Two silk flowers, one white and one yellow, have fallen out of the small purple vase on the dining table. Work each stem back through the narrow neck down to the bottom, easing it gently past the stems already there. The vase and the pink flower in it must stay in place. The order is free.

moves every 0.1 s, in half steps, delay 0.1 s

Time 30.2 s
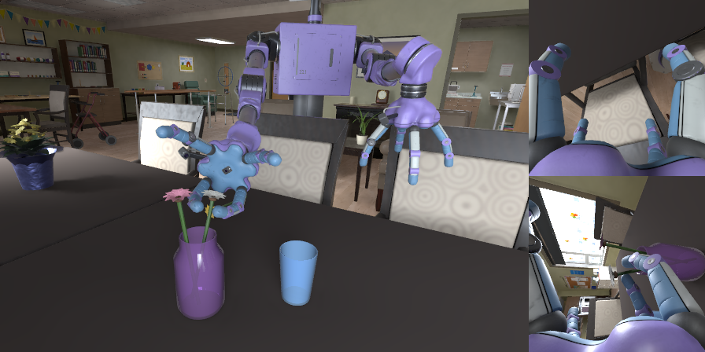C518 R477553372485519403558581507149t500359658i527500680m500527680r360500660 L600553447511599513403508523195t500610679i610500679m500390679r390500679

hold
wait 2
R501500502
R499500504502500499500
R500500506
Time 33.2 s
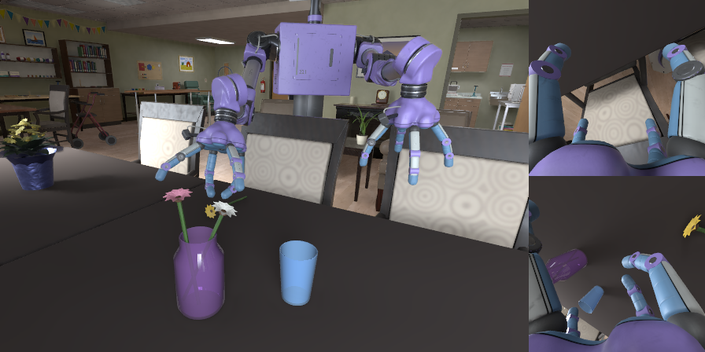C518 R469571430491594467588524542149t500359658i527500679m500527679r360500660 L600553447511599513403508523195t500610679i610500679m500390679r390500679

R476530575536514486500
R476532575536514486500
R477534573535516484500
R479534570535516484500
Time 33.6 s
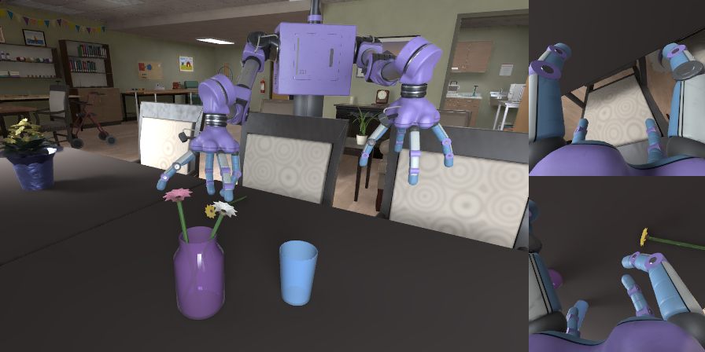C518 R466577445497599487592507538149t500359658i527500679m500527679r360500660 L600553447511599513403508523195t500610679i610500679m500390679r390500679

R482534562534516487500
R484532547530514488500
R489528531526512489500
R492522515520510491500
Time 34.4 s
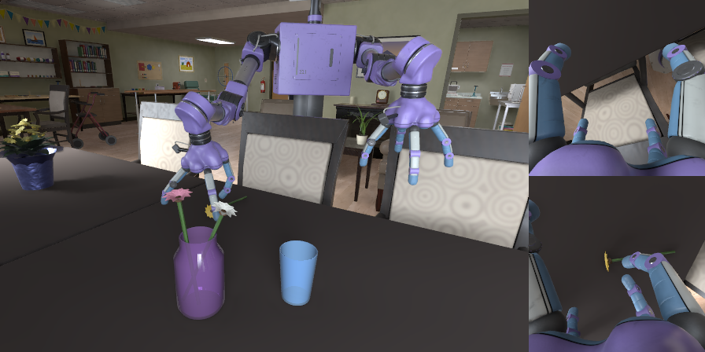C518 R462587461512598519596484523149t500359658i527500679m500527679r360500660 L600553447511599513403508523195t500610679i610500679m500390679r390500679

R499520496
R496540495
R496548495
R499542496
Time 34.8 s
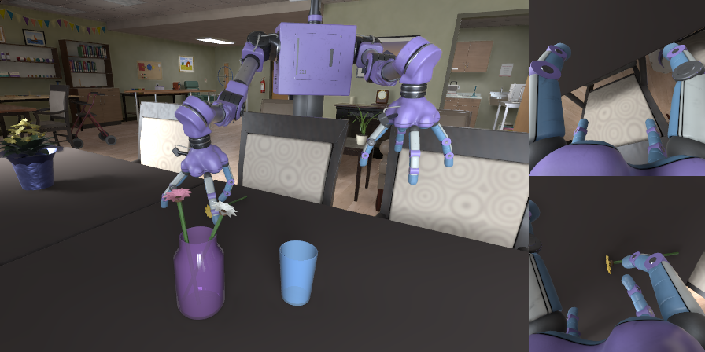C518 R462592460512597519596484523149t500359658i527500679m500527679r360500660 L600553447511599513403508523195t500610679i610500679m500390679r390500679

R499532498
R499524498
R499514498
hold
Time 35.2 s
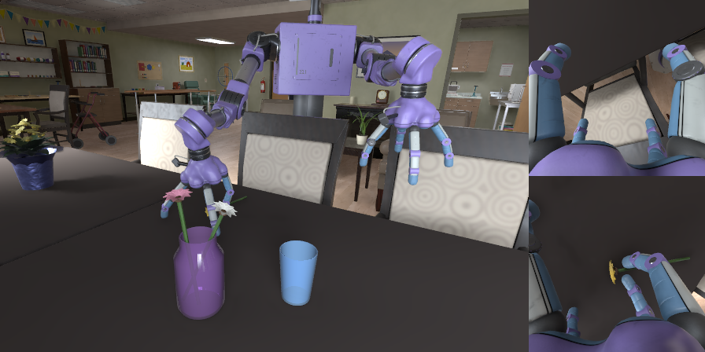C518 R461598460512598519596484523149t500359658i527500679m500527679r360500660 L600553447511599513403508523195t500610679i610500679m500390679r390500679

hold
hold
Ri494500500m500494500
hold
Ri494500500m500494500
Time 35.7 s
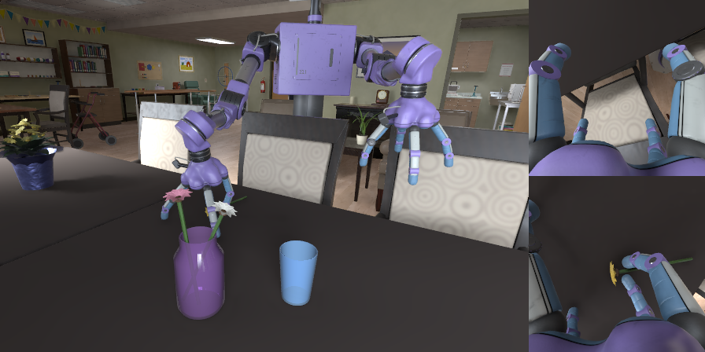C518 R462599460512598518596484523147t500359658i525500680m500525679r360500660 L600553447511599513403508523195t500610679i610500679m500390679r390500679

Ri494500500m500494500
Ri494500500m500494500
Ri494500499m500494499
Ri494500499m500494499
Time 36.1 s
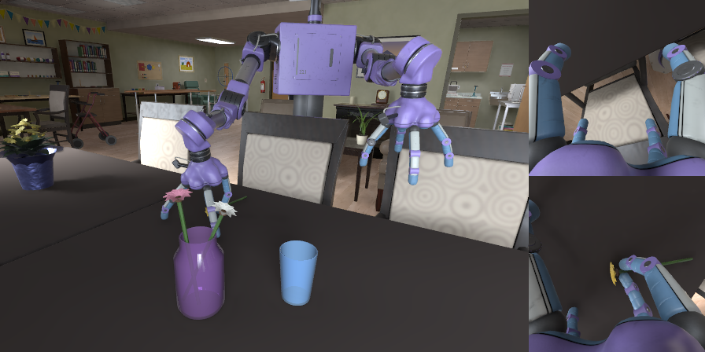C518 R461599460512598518596484523140t500359658i518500680m500518679r360500660 L600553447511599513403508523195t500610679i610500679m500390679r390500679

Ri494500499m500494499
Ri494501499m501494499
Ri494502499m502494499
Ri493504498m503494499
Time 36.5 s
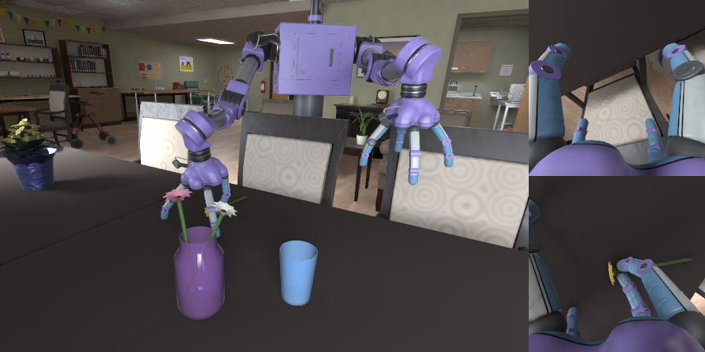C518 R462598460512598518596484523137t500359658i515499680m499515680r360500660 L600553447511599513403508523195t500610679i610500679m500390679r390500679

Ri491505496m504493498
Ri490506494m505491496
R500498500498500501500
R500488500494498502500
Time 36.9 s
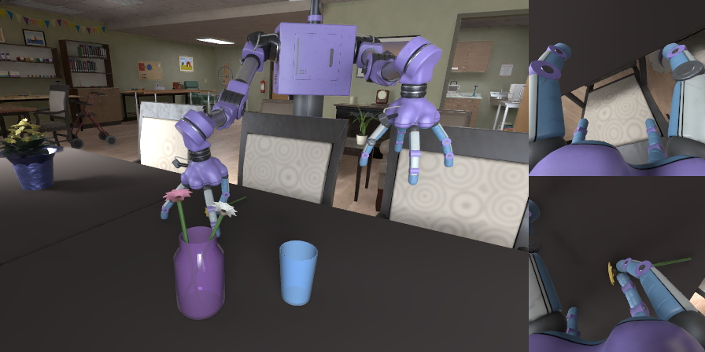C518 R462598460512598518596484523136t500359658i513499680m498514681r360500660 L600553447511599513403508523195t500610679i610500679m500390679r390500679

R501472491489496504500
R504454480483496506500
R505440465477494507500
R506432454473494509500
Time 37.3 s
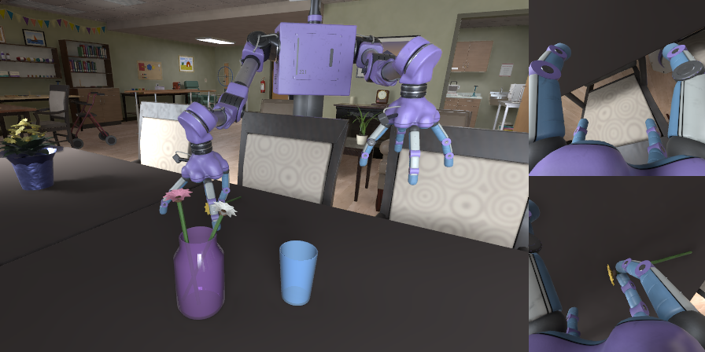C518 R462593457509599511596489526136t500359658i512499679m498514681r360500660 L600553447511599513403508523195t500610679i610500679m500390679r390500679

R507428443470494510500
R509430436470494510500
R508432434470494510500
R508430434470494510500
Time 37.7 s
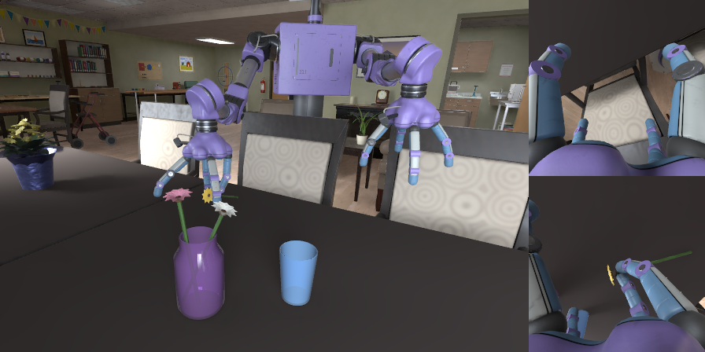C518 R463578446502600490595502531136t500359658i512499679m498514681r360500660 L600553447511599513403508523195t500610679i610500679m500390679r390500679

R509428436470494510500
R509430436470494510500
R509432438469496508500
R509430438467496509500
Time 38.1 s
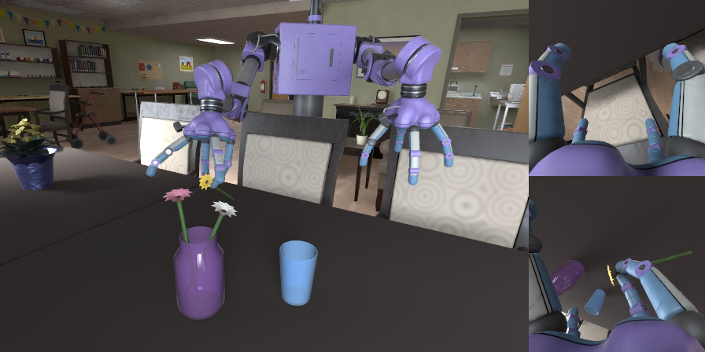C518 R464562429495594467593517534136t500359658i512499679m498514681r360500660 L600553447511599513403508523195t500610679i610500679m500390679r390500679

R509428438468494511500
R509430438468494511500
R507432439468496511500
R509434438468496511500
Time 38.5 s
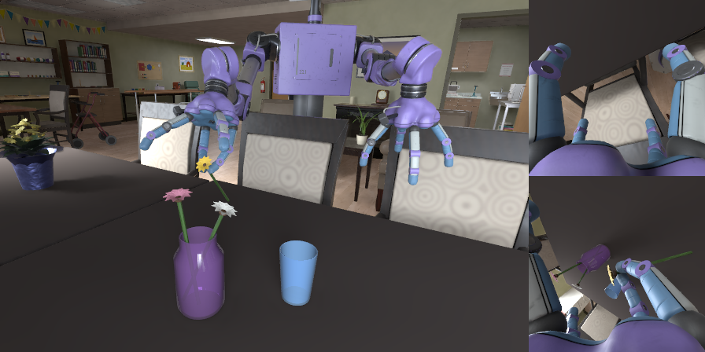C518 R466547416490584447590530532136t500359658i512499679m498514681r360500660 L600553447511599513403508523195t500610679i610500679m500390679r390500679

R511434436468494511500
R508438434468494511500
R507440430468496511500
R510442427468496511500
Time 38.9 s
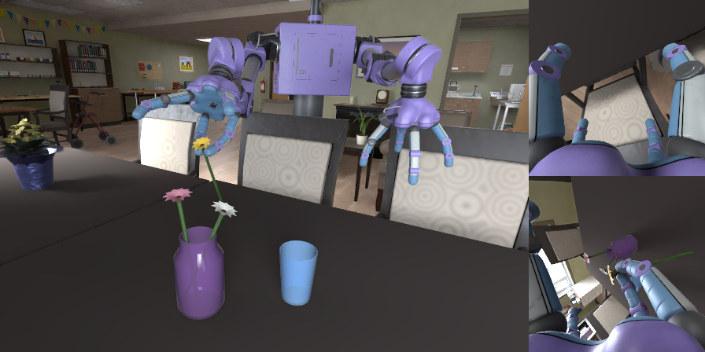C518 R467534403487571431586542528136t500359658i512499679m498514681r360500660 L600553447511599513403508523195t500610679i610500679m500390679r390500679

R512446427468494511500
R509452425468494511500
R508460426466496511500
R508466428466496511500
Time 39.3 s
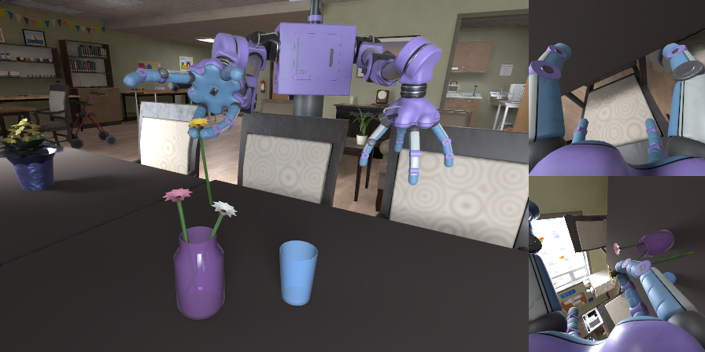C518 R469522387486553417582554521136t500359658i512499679m498514681r360500660 L600553447511599513403508523195t500610679i610500679m500390679r390500679

R507478439468496511500
R505486452468496511500
R505500471473496509500
R501504485479496507500
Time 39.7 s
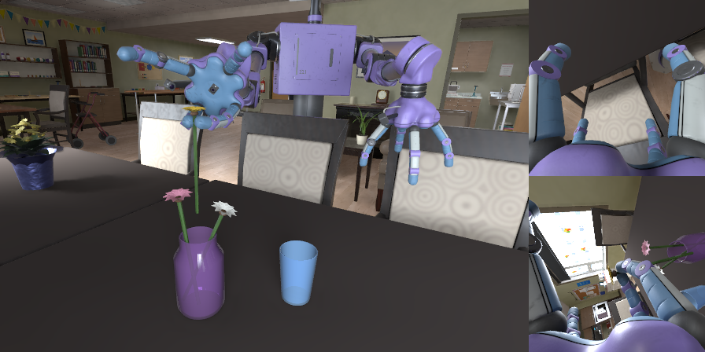C518 R471515374485532407576564510136t500359658i512499679m498514681r360500660 L600553447511599513403508523195t500610679i610500679m500390679r390500679

R501508496486498502500
hold
R500502500498500501500
R500500500
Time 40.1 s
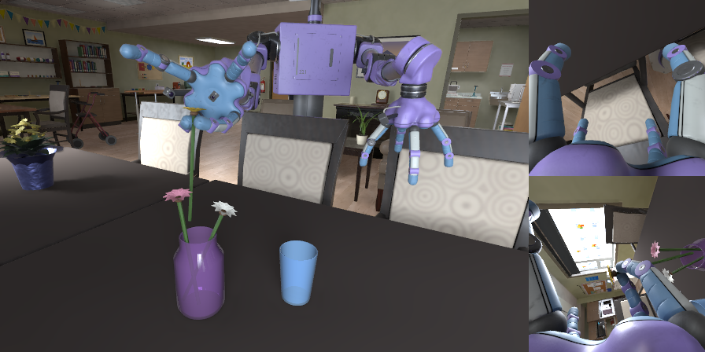C518 R471515372486522403574567504136t500359658i512499679m498514681r360500660 L600553447511599513403508523195t500610679i610500679m500390679r390500679

R500502500
hold
hold
R502508499
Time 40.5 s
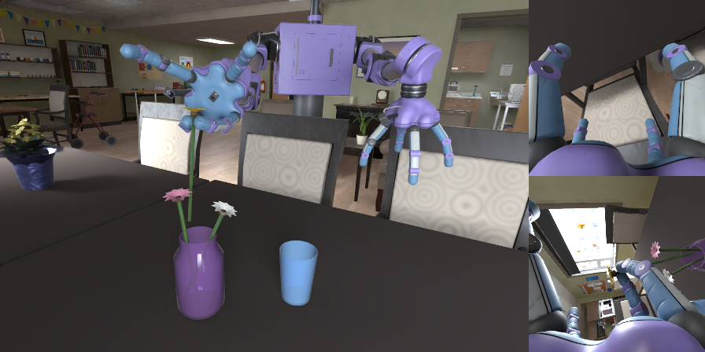C518 R471515372486522403574567504136t500359658i512499679m498514681r360500660 L600553447511599513403508523195t500610679i610500679m500390679r390500679

R506518498499500498500
R508528498499500496500
R508536498500500494500
R502546499500500494500
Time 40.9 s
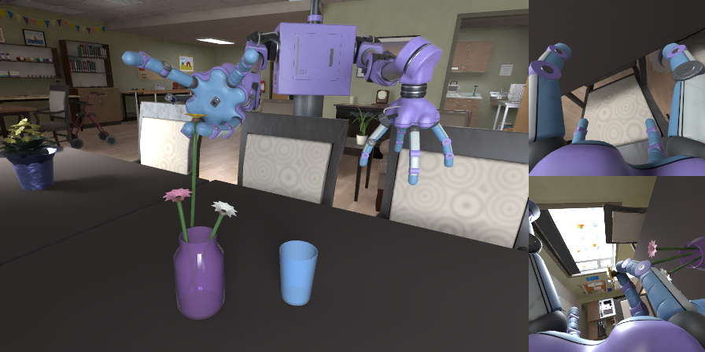C518 R472519371486521403575566504136t500359658i512499679m498514681r360500660 L600553447511599513403508523195t500610679i610500679m500390679r390500679

R497552503500502494500
R493556504499502492500
R493554504
R494556502499500496500
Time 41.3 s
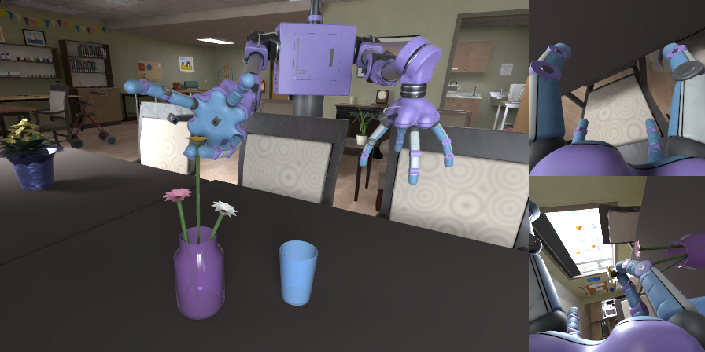C518 R472529372486522403578562503136t500359658i512499679m498514681r360500660 L600553447511599513403508523195t500610679i610500679m500390679r390500679

R499556503
R502554499499498498500
R502552499
R499546498
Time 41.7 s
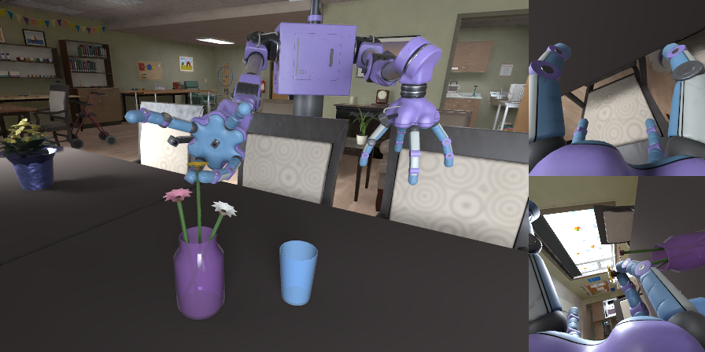C518 R472541372487522403580560503136t500359658i512499679m498514681r360500660 L600553447511599513403508523195t500610679i610500679m500390679r390500679

R502540499
R502532499
R502528499
R501520497
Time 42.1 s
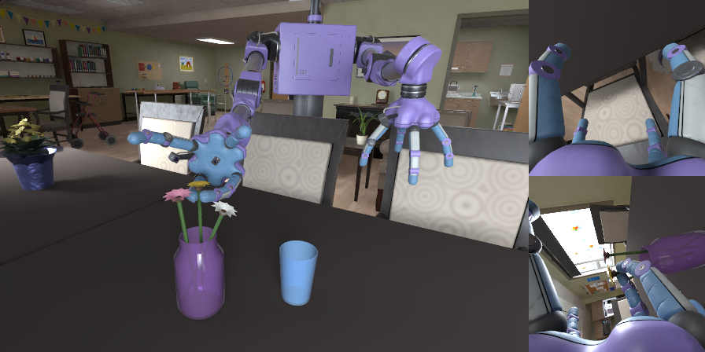C518 R472549372488522403580560503136t500359658i512499679m498514681r360500660 L600553447511599513403508523195t500610679i610500679m500390679r390500679

R502516499
R502512499500500500500
R502512499
R499508498
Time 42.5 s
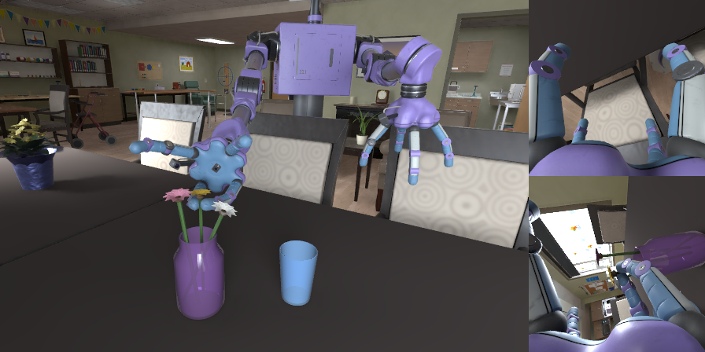C518 R472553372488522403580560504136t500359658i512499679m498514681r360500660 L600553447511599513403508523195t500610679i610500679m500390679r390500679

R499506498
hold
hold
hold
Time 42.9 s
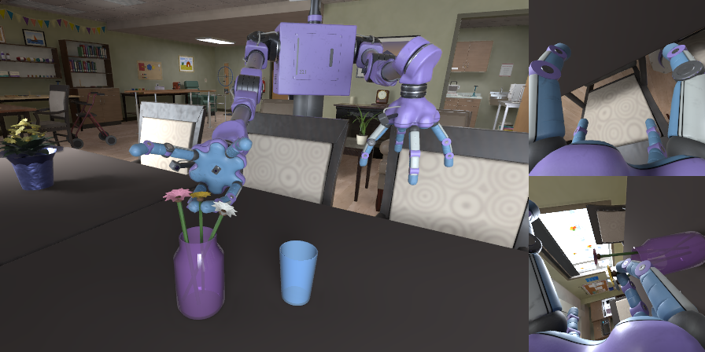C518 R472554372488523403580560504136t500359658i512499679m498514681r360500660 L600553447511599513403508523195t500610679i610500679m500390679r390500679

hold
hold
hold
hold
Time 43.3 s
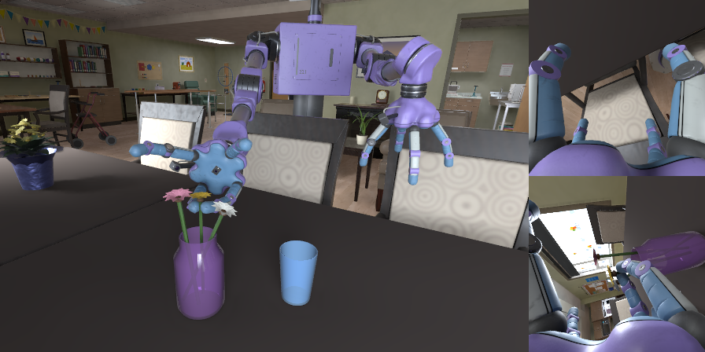C518 R472554372488522403580560504136t500359658i512499679m498514681r360500660 L600553447511599513403508523195t500610679i610500679m500390679r390500679

hold
hold
hold
hold
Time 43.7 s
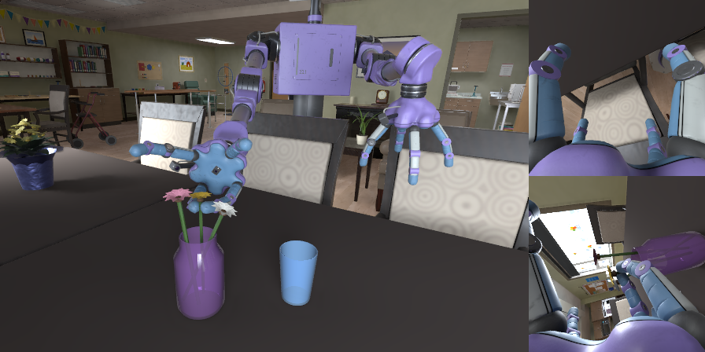C518 R472554372488522403580560504136t500359658i512499679m498514681r360500660 L600553447511599513403508523195t500610679i610500679m500390679r390500679

hold
hold
Ri506500501m500506501
hold
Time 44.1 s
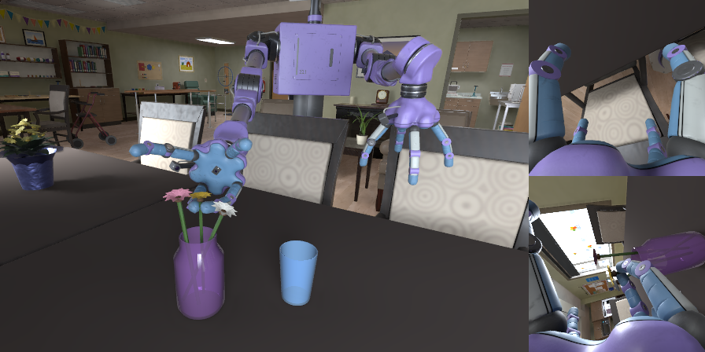C518 R472554372488522403580560504136t500359658i512499679m498514681r360500660 L600553447511599513403508523195t500610679i610500679m500390679r390500679

Ri506500501m500506501
Ri506500500m500506500
Ri506500500m500506500
Ri506500500
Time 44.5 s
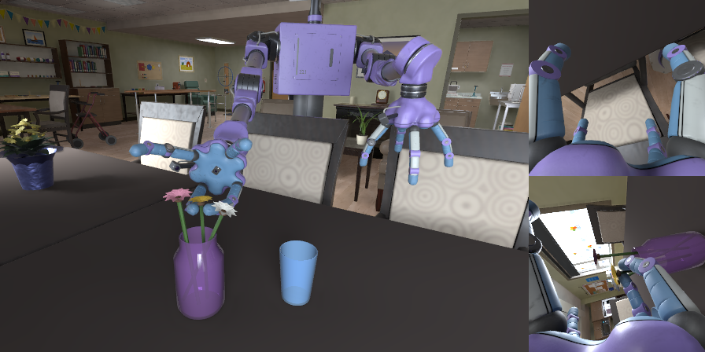C518 R472554372488522403580560504143t500359658i519499680m498521681r360500660 L600553447511599513403508523195t500610679i610500679m500390679r390500679

Ri505500500
Rm500501500
Ri501500500
hold
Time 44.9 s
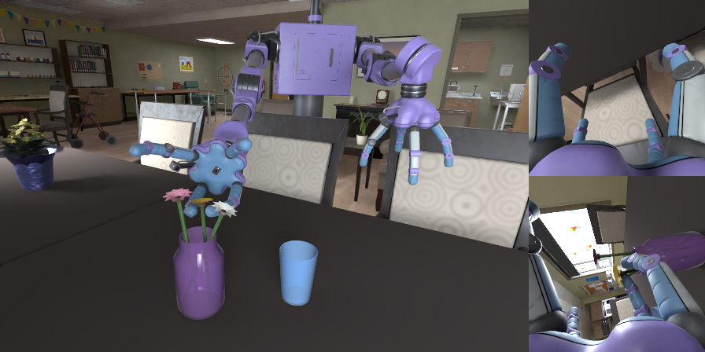C518 R472554372488522403580560504147t500359658i525499680m498525682r360500660 L600553447511599513403508523195t500610679i610500679m500390679r390500679

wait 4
R500498500
hold
R499500503502502499500
R497500503
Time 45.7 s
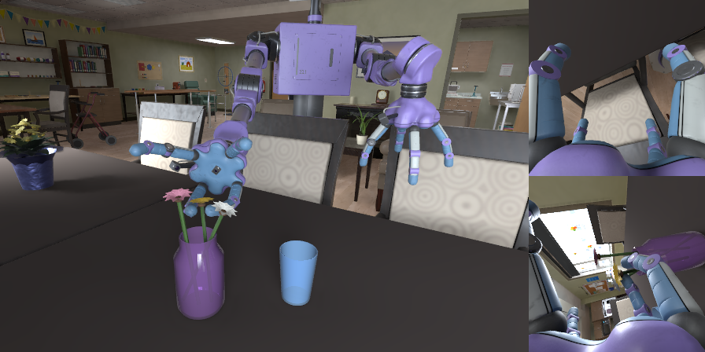C518 R472554372488522403580560504147t500359658i525499680m498525681r360500660 L600553447511599513403508523195t500610679i610500679m500390679r390500679

R500500506
R501500508
R498500513504500501500
R499498515508500499500
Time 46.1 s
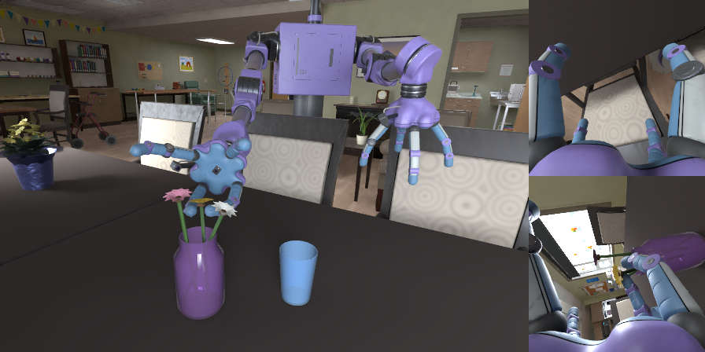C518 R472554373487522403580560503147t500359658i525499680m498525681r360500660 L600553447511599513403508523195t500610679i610500679m500390679r390500679

R504500524512498498500
R510500537516496497500
R514500550518496498500
R516496562522494497500
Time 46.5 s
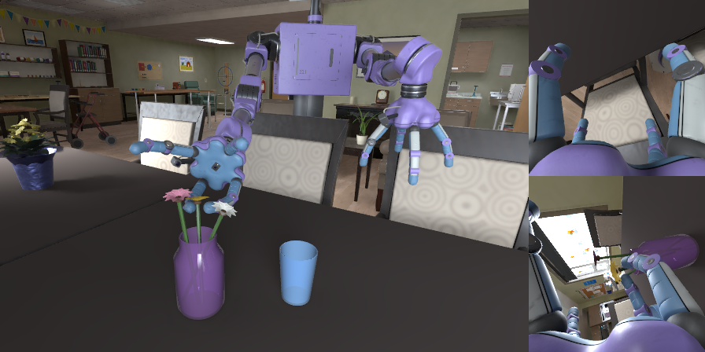C518 R471554378485529405580559506147t500359658i525499680m498525681r360500660 L600553447511599513403508523195t500610679i610500679m500390679r390500679

R515492565522496497500
R508484556520498498500i501501499m501501498
R505484547518500498500i502501499m501503499
R503482541514500498500m501503499
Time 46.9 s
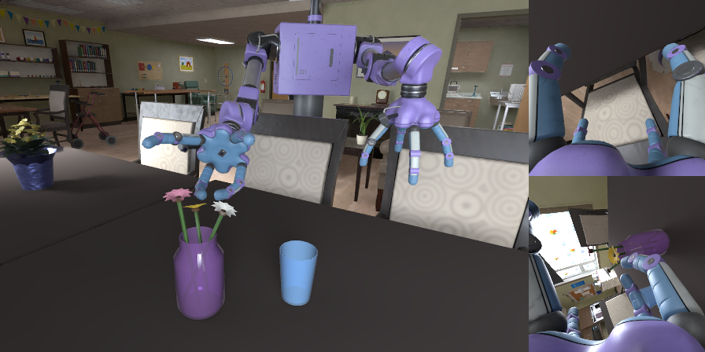C518 R473552389488542410581557516147t500359658i525499679m499525680r360500660 L600553447511599513403508523195t500610679i610500679m500390679r390500679

R502486531510500499500i502500500m501502499
R500490519508500499500
R499494509
hold
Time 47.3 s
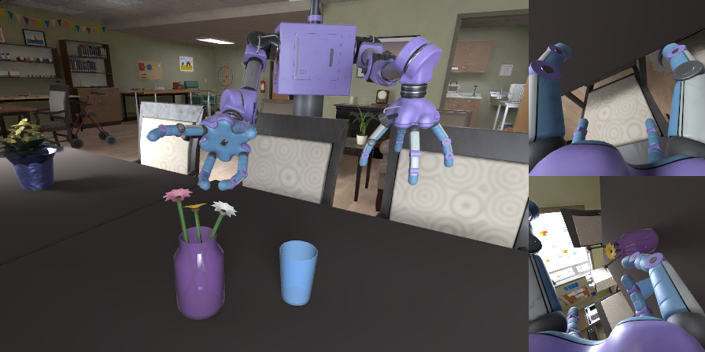C518 R474550395489548413581555520149t500359658i527500679m500527679r360500660 L600553447511599513403508523195t500610679i610500679m500390679r390500679

R498502501
hold
hold
R500500500
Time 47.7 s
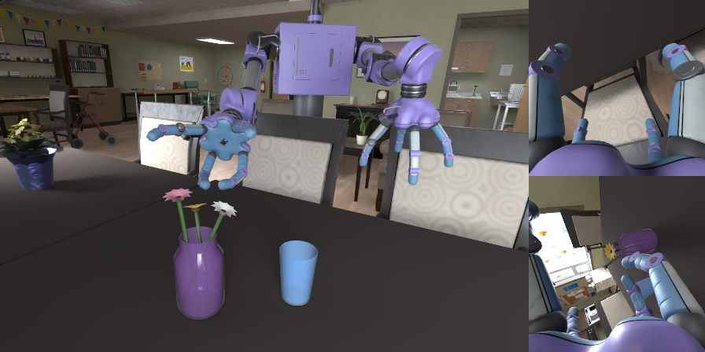C518 R474550396488548413581555520149t500359658i527500679m500527679r360500660 L600553447511599513403508523195t500610679i610500679m500390679r390500679

hold
hold
hold
hold
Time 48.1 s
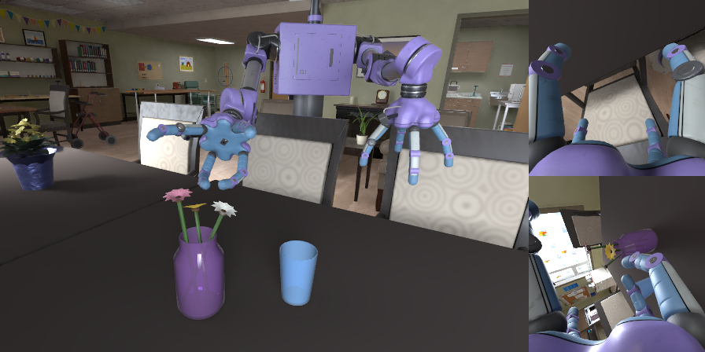C518 R474550396488548413581555520149t500359658i527500679m500527679r360500660 L600553447511599513403508523195t500610679i610500679m500390679r390500679

done
